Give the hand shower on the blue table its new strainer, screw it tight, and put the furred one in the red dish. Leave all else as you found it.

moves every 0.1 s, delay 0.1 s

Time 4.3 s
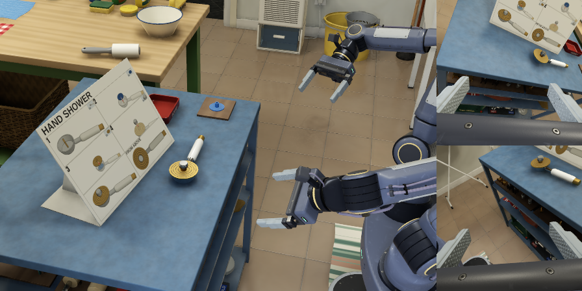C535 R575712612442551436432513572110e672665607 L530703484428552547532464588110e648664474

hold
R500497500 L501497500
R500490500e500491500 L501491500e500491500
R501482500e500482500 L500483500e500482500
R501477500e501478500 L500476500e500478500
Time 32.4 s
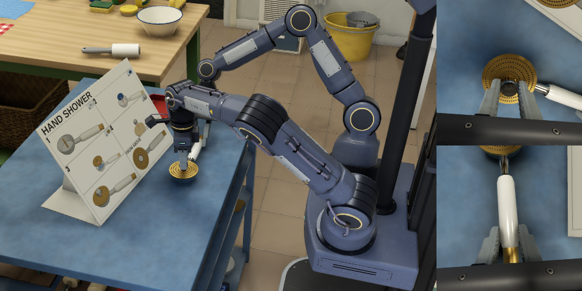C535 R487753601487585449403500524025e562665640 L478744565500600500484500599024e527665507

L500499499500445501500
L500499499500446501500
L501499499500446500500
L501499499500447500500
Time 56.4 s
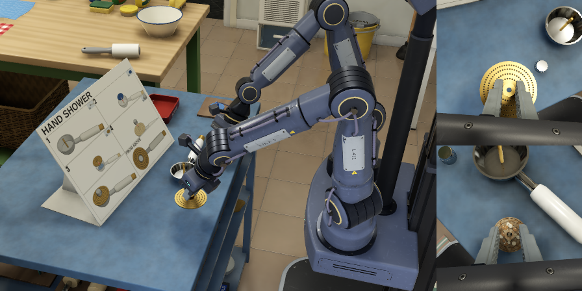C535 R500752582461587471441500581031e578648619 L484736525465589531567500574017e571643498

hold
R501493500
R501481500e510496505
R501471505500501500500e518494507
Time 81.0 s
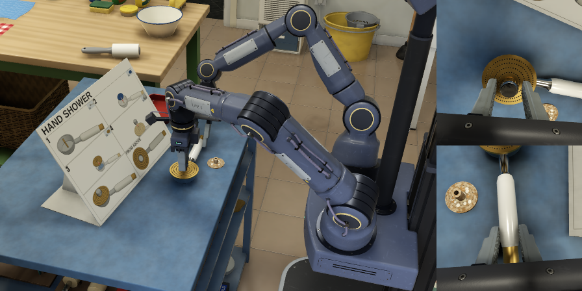C535 R487753601487585448403500524025e562665641 L478744565500600500503500600035e528664508

L501499500500445500500
L501499499500446500500
L501499499500445500500
L501499500500446500500
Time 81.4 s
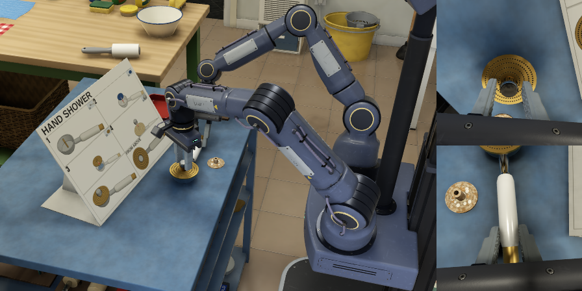C535 R487753601487585448403500524025e562665640 L478744565500600500429500570035e531661512

L500499500500446500500e508494513
L500499499500446500500
L501499499500446500500
L501500499500446500500
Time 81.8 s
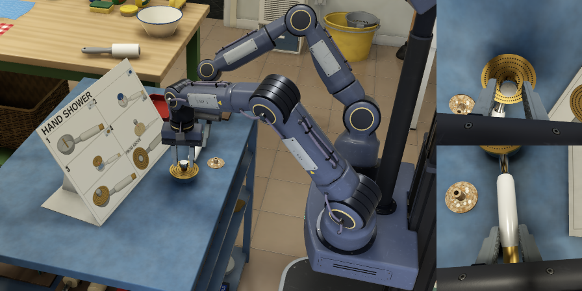C535 R487753601487585448403500524025e562665641 L478743565500600500400500497035e534659517

L501500500500446500500
L501499500500445500500
L501499499500446500500
L501499499500446500500
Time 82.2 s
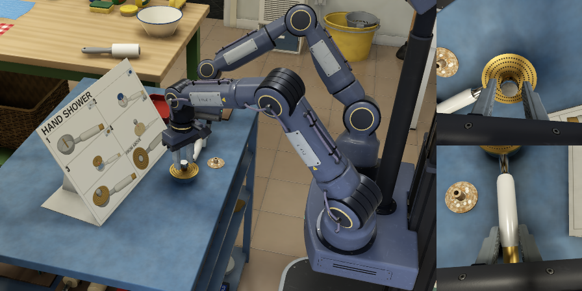C535 R487753601487585448403500524025e562665641 L478743565500600500434500425035e537657521

L501499499500446500500
L501499499500446500500
L501500500500445500500
L501500500500446500500
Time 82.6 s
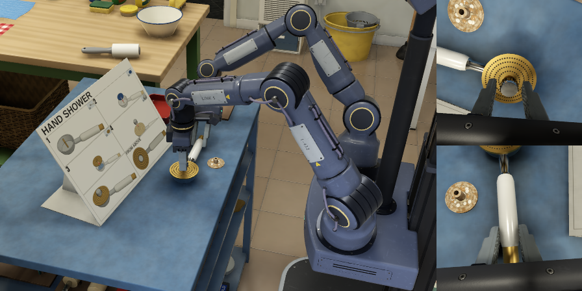C535 R487753601487585448403500524025e562665641 L478743565500600500509500400035e541656526

L501499499500446500500
L501499499500447500500
L501499499500446500500
L500499500500446500500
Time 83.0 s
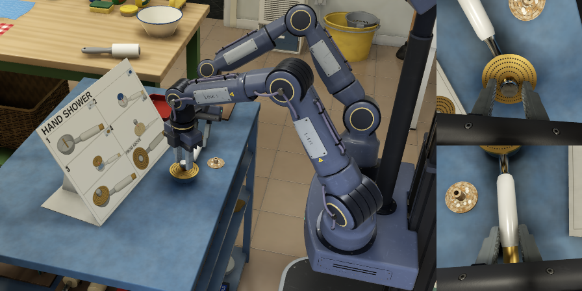C535 R487753601487585448403500524025e562665641 L478743565500600500578500437035e544656532

L500499499500445500500e508504520
L501500500500445500500
L501499500500446500500
L501499499500447500500
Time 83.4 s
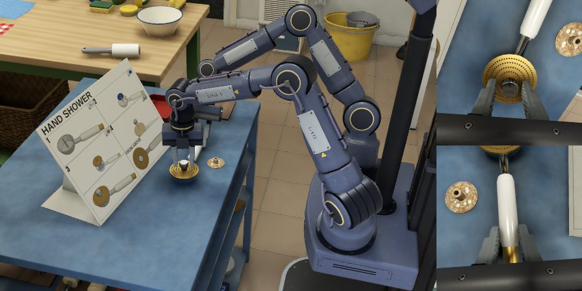C535 R487753601487585448403500524025e562665640 L478743565500600500599500513035e547657540

L501499499500445500500
L501500499500446500500
L501499499500450501500
L501500499500469500500
